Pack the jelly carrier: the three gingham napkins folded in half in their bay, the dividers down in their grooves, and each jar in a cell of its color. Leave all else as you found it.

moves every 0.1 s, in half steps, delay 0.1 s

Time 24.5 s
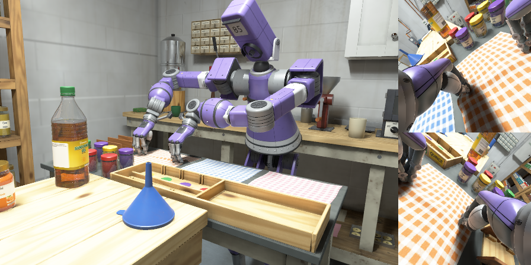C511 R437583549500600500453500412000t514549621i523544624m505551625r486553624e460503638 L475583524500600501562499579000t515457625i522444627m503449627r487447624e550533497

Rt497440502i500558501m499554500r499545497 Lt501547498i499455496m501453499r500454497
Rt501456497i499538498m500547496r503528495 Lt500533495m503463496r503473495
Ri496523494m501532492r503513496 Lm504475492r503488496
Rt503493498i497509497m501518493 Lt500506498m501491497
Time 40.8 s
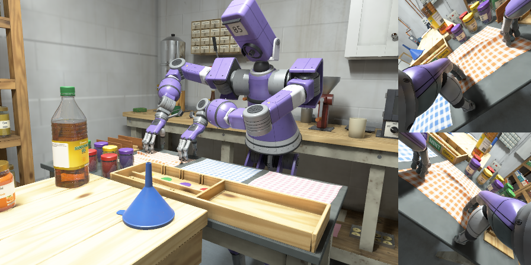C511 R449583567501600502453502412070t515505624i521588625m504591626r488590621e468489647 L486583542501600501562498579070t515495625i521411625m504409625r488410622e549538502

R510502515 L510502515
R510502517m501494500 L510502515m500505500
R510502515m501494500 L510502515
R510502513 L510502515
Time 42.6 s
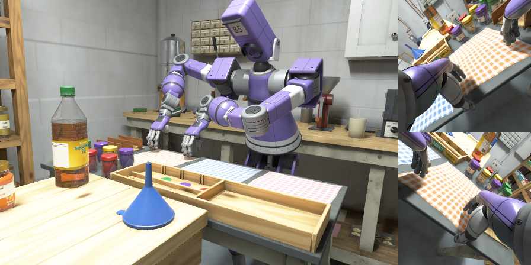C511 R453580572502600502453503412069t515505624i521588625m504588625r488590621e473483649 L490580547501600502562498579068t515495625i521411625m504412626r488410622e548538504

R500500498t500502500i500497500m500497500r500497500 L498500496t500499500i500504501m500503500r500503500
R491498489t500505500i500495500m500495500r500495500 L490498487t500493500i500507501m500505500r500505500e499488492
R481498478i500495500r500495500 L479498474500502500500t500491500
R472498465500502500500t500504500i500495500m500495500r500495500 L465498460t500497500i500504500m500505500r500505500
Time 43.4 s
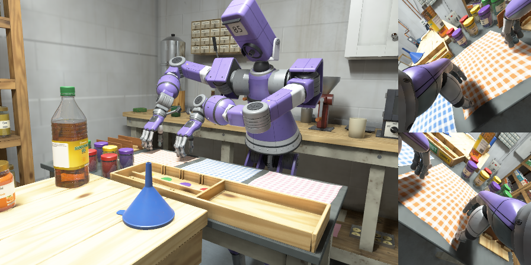C511 R445579562502600503452503413053t515512624i520580625m504580626r488581621e465490643 L480579536502600502563497577052t515486624i521420625m504419625r488419622e548534500

R472498463500502502500t500502500i500498500m500499500 L469500459e503486488
R474500465t500498500i501502500m499500500 L472502463500502502500e503486488
R474502465498502502500 L474502465500502502500t500503500
R478506468498502500500m500501500 L478506468
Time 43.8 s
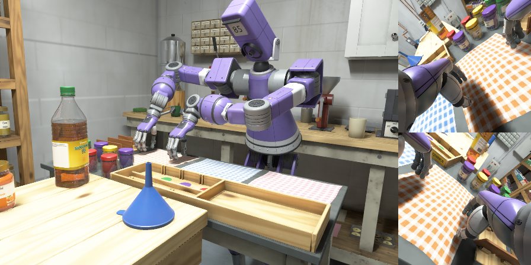C511 R439579554501600503450503413048t515516624i521578625m504579625r488581621e461497640 L474579528502600502564497577050t515486625i521421626m504420626r488419622e548532498

R481512474i500501500 L483512474
R488514483 L490516483
R495516493 L495518493
R500514500 L500514498
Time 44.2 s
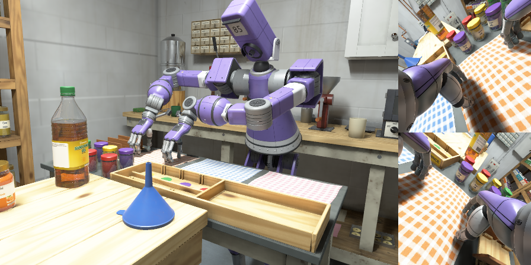C511 R436581549502600502450503414051t515514624i521580625m504580625r488581621e459502637 L471581523502600502564497576050t515486624i521421626m504420626r488419622e549532498

R500512500 L500510500
L500506500
hold
hold
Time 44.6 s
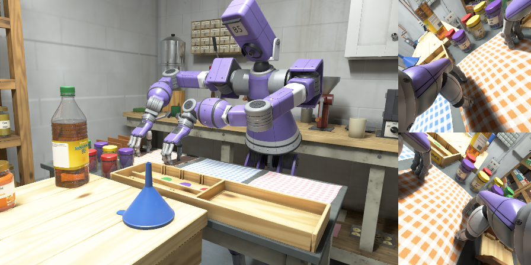C511 R436583549501600502450502414051t515514624i521580625m504579625r488581621e459503637 L471583523501600502564498576050t515486624i521421626m504421625r488419622e549533498

R500502502t500505500i500495500m500496500r500495500 L502502502t500499500i500501500m500501500r500505500
R502502504502500500500 L502502504t500494500i500503500m500502500r500507500
L502502504t500498500r500502500
R502502504t500504500m500498500r500495500 L503502506502500498500t500497500i500502500m500501500r500504500
R503502506t500501500m500498500r500499500 L503502506t501492499i500506499m500504499r500503500
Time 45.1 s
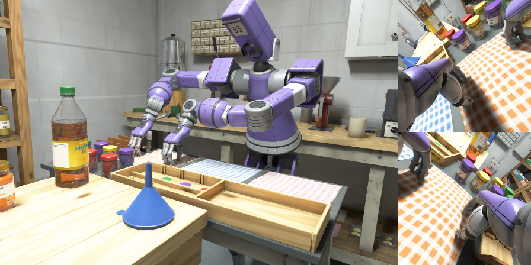C511 R436583550501600502450503413043t515518624i521575625m504578625r488576621e459503637 L471583523501600502564498576046t515483624i521422626m504421625r488424622e549533498

R503502506t500503500i500498500r500496500 L503502506t500498500i500503500m500504500r500501500
R502502504t500509498i500494499m500496499 Lt500495499i500505499m500502499r500502500
Rt501516497i500491499m500494499r500497500 Lt499503500i500502500m500502500r500498500
Rt501512498r500497500
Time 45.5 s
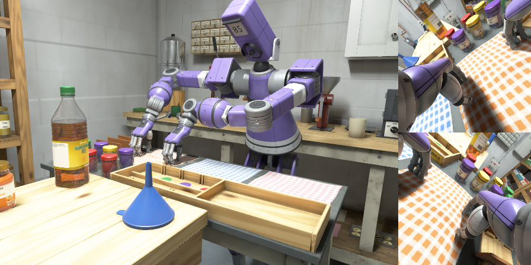C511 R437583550501600503450503414035t515524624i521572625m504577625r488572621e460502637 L471583524502600502564497577039t515478624i521424625m504424625r488427622e549533498

Rt500504500i500497500r500497500
Rt500498501m500496500r500496500 Li500502500
Rt500501500i500497500m500495500r500496500 L500502502t500496500i500505500m500504500r500505500
R500500502t500504499i500496500m500495500r500496500 L502502504
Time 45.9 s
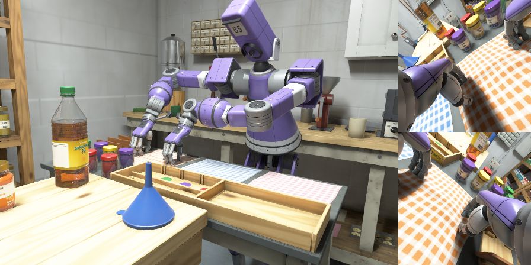C511 R437583551501600503450503414023t516531623i521567624m504572625r488568621e459502637 L471583524502600502564497577041t515481624i521424625m504426625r488425622e549533498

R502500504502500498500t500504499 Li500505500m500504501
R502500504t499500500i500499500r500497500 L502502504502500498500t500501500i500502499m500499500r500503500
R502500504t499498501m500498500r500497500 L502502504t501494499i500505499m500501500r500503500
Rt499496501i500501500 L502504504t501487498i500509499m500503499r500503500
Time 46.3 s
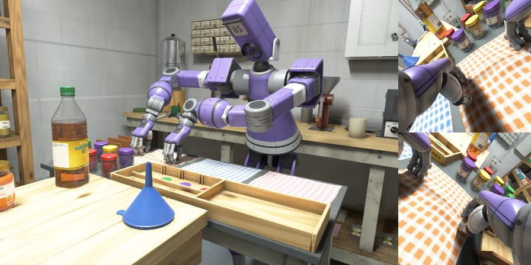C511 R437583551502600503450504414017t516534622i521563624m504568625r488564621e460502638 L472583524502600503564496576035t515478624i521426625m504429625r488431622e549534498

R502500504t500496501 L502502504t501483496i500511498m500505498
Rt500497501i500501501 Lt501487497i500510498m500505499r500502500
Rt500498501 Lt499509502i500499501m500499501r500497500
Rt500498501i500501501 Li500494502
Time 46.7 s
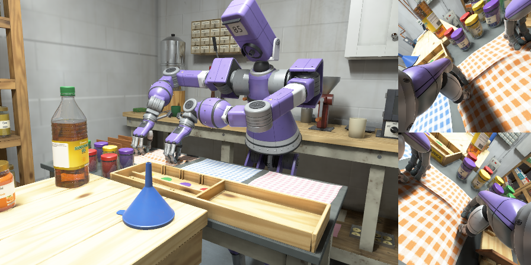C511 R437583552502600504450504414021t515530623i521564625m504567625r488562621e460501638 L472583525503600503564496576011t516461621i521436624m504434624r488433622e549534499

Rt500499500r500499500 Li500493502m500496501
Lt500506501i500494501m500497501
L500502498i500494501
Lt500503501
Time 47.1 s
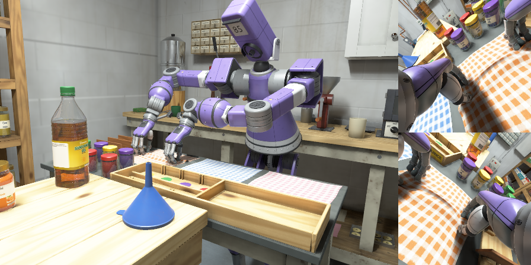C511 R438583552502600503450504414022t515529624i521564625m504567625r488561621e460501638 L472583525503600503564496576029t515475624i521432625m504430625r488430622e549534499

L500500500i500495501
Li500495501
Lt500502500
hold
Li500498500m500501500
L498502498t500507500i500493500m500496500r500495500
L497502494t500513500i500486500m500490500r500490500
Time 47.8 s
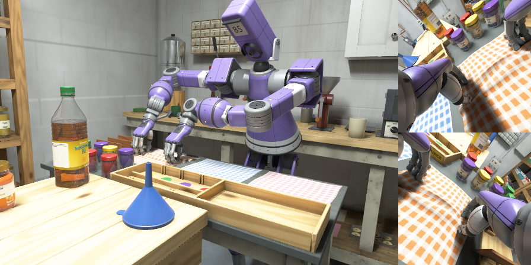C511 R437583552502600503450504414022t515529624i521564625m504567625r488561621e460501638 L472583525503600503564496576033t515477624i521428626m504430626r488429622e549534499

L497502494t500514499i500485499
L497504492t500513499i500488499
L495504494t500510499
L495504494i500498500m500497500
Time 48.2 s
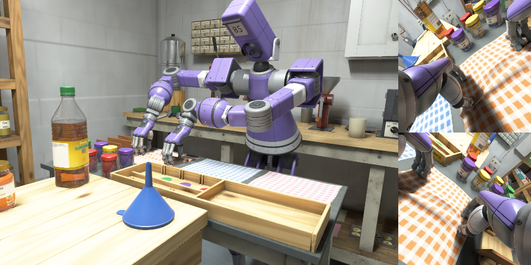C511 R437583552502600503450504414022t515529624i521564625m504567625r488561621e460501638 L471583524503600503564496577055t515488623i521414625m504422625r488420622e549533498

L495504494i501501500
L497504494t501496501i500502500m500501500r500504500
L497504494t501487500i500506500m500504500
Lt501479498i500509500m500505499
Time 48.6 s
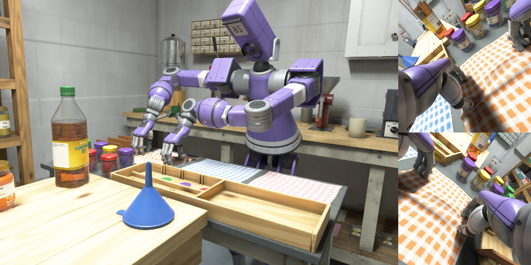C511 R437583552502600503450504414022t515529624i521564625m504567625r488561621e460501638 L471583523503600503564496576051t515487624i521417625m504423625r488423622e549533498

L500504498500500500500t501482498i500509500m500505500r500502500
Lt499507501i500502501m500495501r500496500
hold
L502504502500500500500
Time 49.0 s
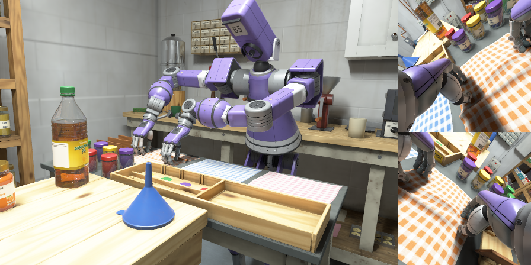C511 R437583552502600503450504414022t515529624i521564625m504567625r488561621e460501638 L471583523502600503564497577044t515481624i521420626m504423625r488421622e549533498

L502506502496500502500m500497500
L500506502494502505500m500498500
L500506502494502505500m500498500
hold
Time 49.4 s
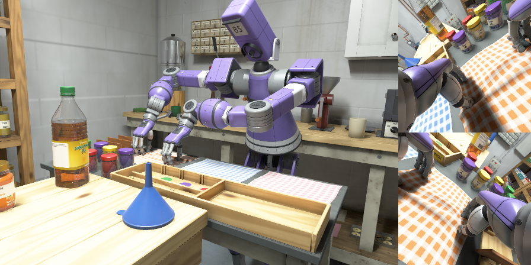C511 R438583552502600503450504414022t515529624i521564625m504567625r488561621e460501638 L471583523499600499565501576051t514486624i521421626m504420625r488420622e549534498

Lt501500500
Lm500501500
L500504500t501501500i500499500m500499500r500499500
L500496498m500499500
L500488498i500498499m500499500
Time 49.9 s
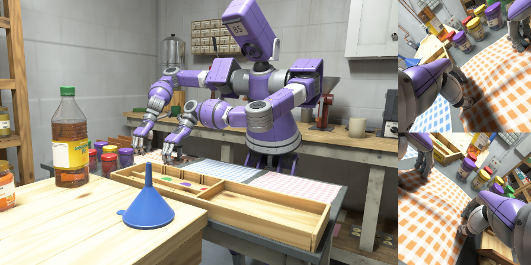C511 R437583552502600503450504414022t515529624i521564625m504567625r488561621e460501638 L471583523499600499565501576052t515486624i521420626m504419625r488419622e549534498

L500480500500500500500
L500478502i500499500m500501500
L505482511
L512490519
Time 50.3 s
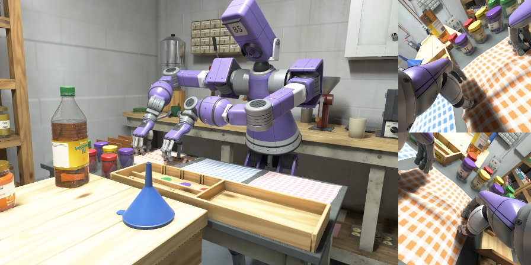C511 R437583552502600503450504414022t515529624i521564625m504567625r488561621e460501638 L471579523499600499565501576053t515487624i521419625m504419625r488419622e549532498

L515498524i500501500
L514502520e498500502
L510510515
L505518506
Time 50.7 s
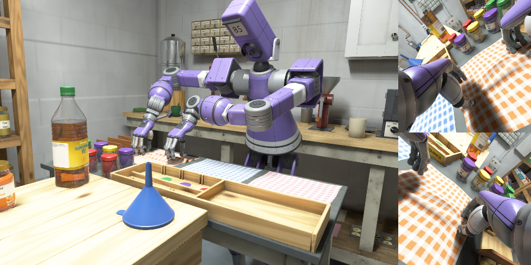C511 R437583552502600503450504414022t515529624i521564625m504567625r488561621e460501638 L474579528499600499565501576052t515487624i521419626m504420625r488419622e549533498

L500522502502498498500
L500518500
L500514500
L500508500
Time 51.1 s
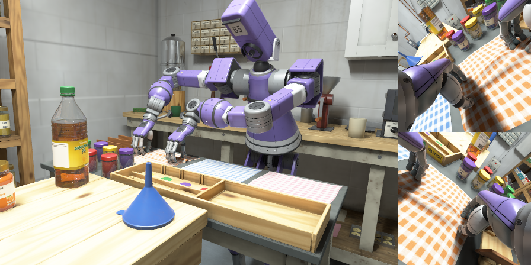C511 R437583552502600503450504414022t515529624i521564625m504567625r488561621e460501638 L474583528500600500564500577052t515487624i521419625m504420625r488419622e549535499

L500504500
Lm500499500
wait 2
Lt500495500i500505500m500505500r500505500
hold
